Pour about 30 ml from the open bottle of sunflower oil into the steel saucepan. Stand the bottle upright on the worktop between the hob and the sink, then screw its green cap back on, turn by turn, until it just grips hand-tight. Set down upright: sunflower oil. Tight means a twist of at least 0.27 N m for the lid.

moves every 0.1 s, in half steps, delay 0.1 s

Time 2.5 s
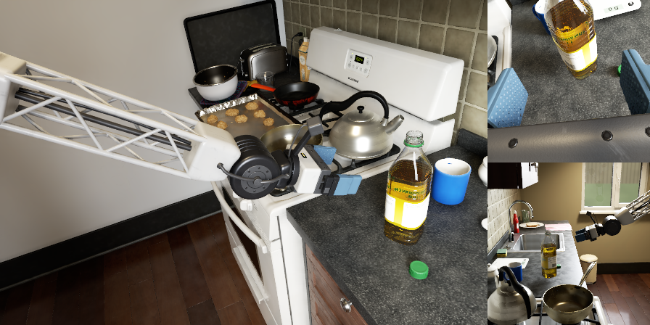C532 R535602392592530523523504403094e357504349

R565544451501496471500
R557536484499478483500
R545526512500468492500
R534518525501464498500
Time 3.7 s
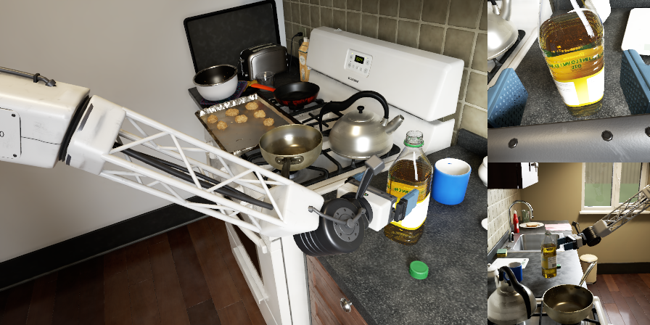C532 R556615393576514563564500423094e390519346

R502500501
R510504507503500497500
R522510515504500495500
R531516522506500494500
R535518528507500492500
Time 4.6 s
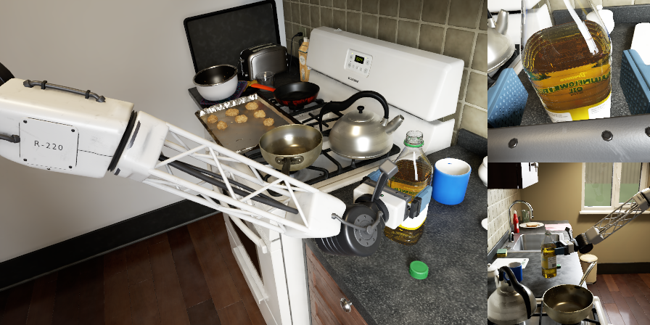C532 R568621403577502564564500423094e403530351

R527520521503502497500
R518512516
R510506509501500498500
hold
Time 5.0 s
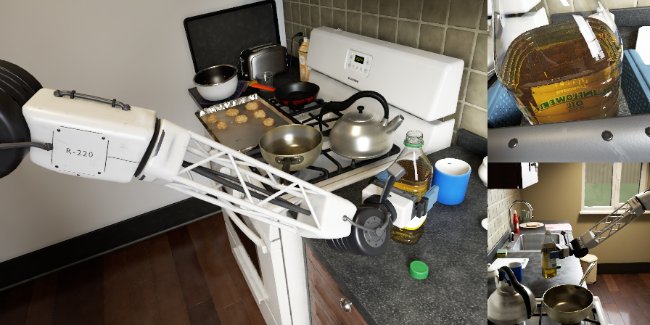C532 R573624406577500563563500423094e407534353

hold
R500500500500500500497
hold
R500500500500500500497
R500500500500500500497
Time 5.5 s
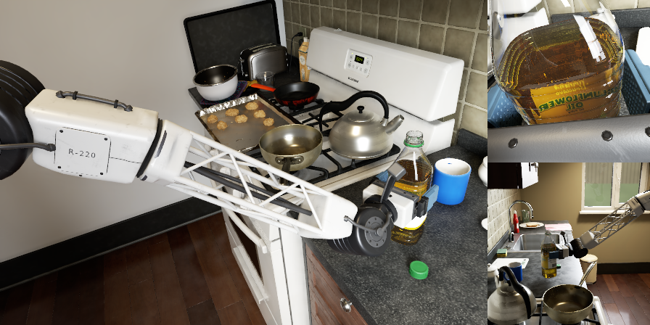C532 R573624406577500564564500423091e408534353

hold
R500500500500500500497
hold
R500500500500500500497
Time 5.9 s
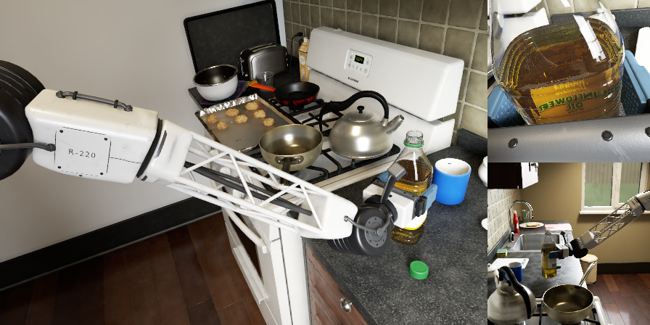C532 R573624406577500564564500423086e408534353

hold
R500500500500500500497
hold
R500500500500500500497
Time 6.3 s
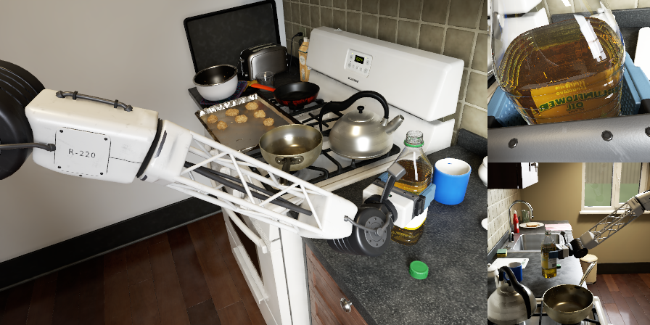C532 R573624406577500564564500423080e408534353

hold
R500500500500500500497
hold
R500500500500500500497
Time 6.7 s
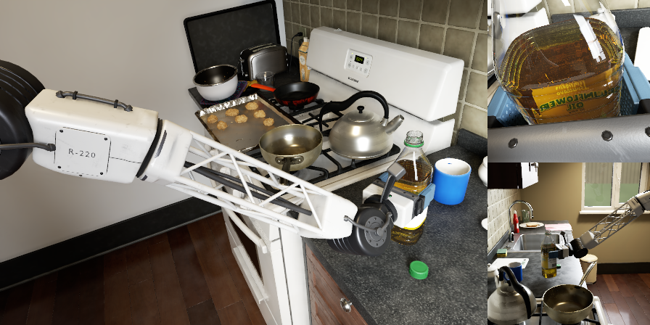C532 R573624406577500564564500423079e408534353

R500500500500500500497
R500500500500500500497
R500500500500500500497
R500500500500500500497
R500500500500500500497
R498498499500500500497
R496484505500500500497
R492468512500502500497
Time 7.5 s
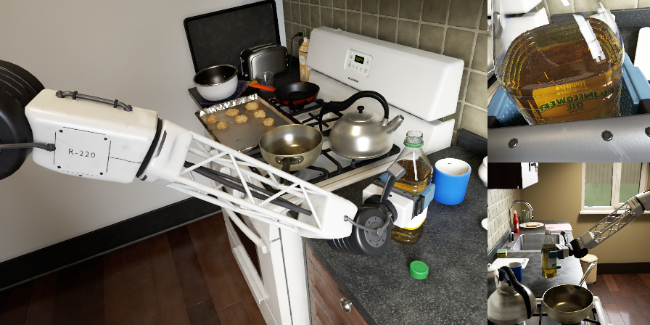C532 R573624406577500564564500423078e408534353

R487446521499502498497
R481436528495504494497
R474442536486504490497
R469450547478506483497
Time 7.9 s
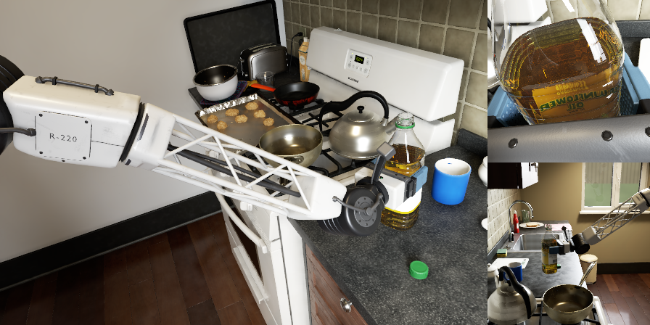C532 R569614411579500562562496422078e402530354

R465464552473506479500
R463470551472506477500
R465476552472504477500
R466478550469504478500
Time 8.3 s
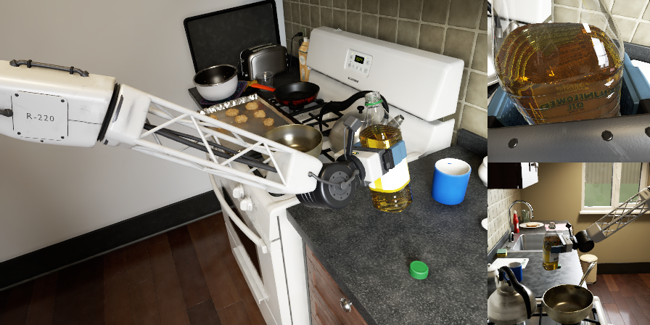C532 R562607422581500558556470423078e394525358

R465478552469504478500
R463476551469506478500
R463484553469506478500
R463486553469504478500
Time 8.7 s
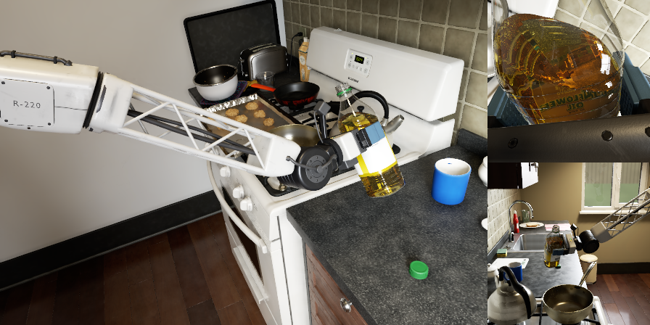C532 R554603433584501555546444431078e387522362

R465490554470504480500
R465494552470504480500
R465500552472502481500
R465504552472502481500
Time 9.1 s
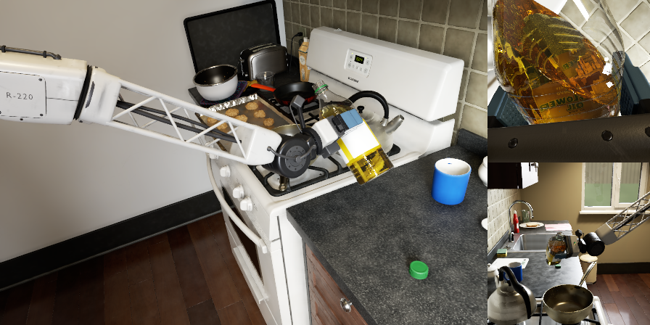C532 R547602444585500552534425444078e381521367

R465508554470504480500
R461512557470504482500
R463514553472502483500
R466512548476502484500
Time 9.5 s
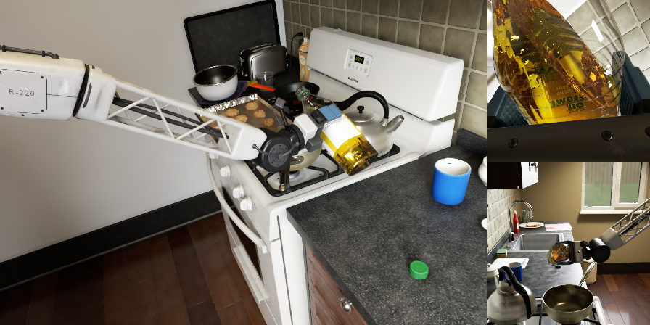C532 R539605456587500550523411461079e377521372

R476508537481502488500
R484506526486500491500
R492502512
hold
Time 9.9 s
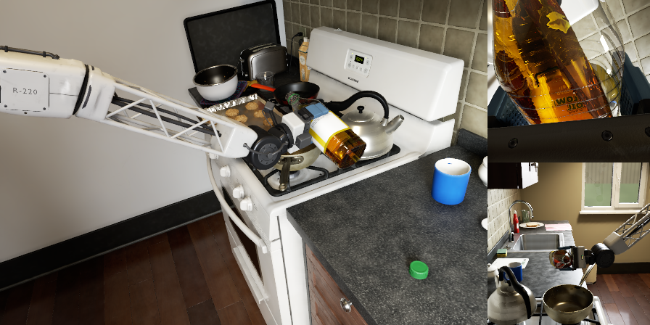C532 R534607463587500549516405472079e376521375

hold
hold
R500496500497500497500
hold
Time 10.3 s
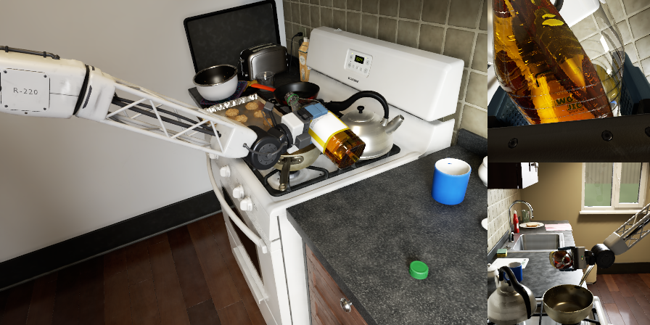C532 R534607464587500549516405472079e376521375

hold
hold
R500498500495500496500
R500496500491500495500
